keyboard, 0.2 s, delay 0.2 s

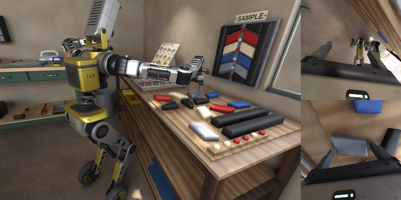R 316 316 941, 0 100 0, 38 0 -93, 110. L -380 206 1253, 0 100 0, 79 0 -62, 110. Base. Camera 364, 1 39 92, 100 -3 0

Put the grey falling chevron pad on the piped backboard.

R> f6
